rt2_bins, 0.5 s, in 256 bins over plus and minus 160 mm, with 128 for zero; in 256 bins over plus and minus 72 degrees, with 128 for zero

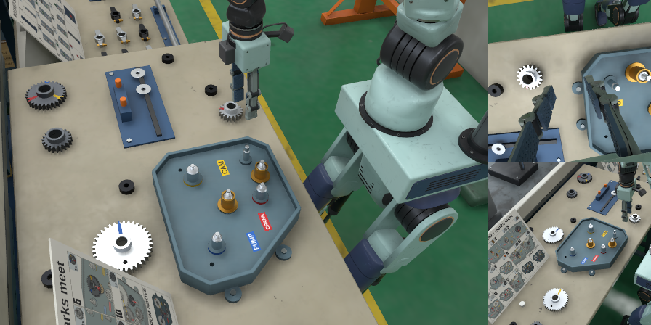R 291 -169 126, -6 0 -100, -13 99 1, 50. Base. Camera 605 551 828, -27 -60 -75, -94 34 7

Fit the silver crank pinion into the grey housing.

0 122 60 94 129 123 124 163 128 128 128
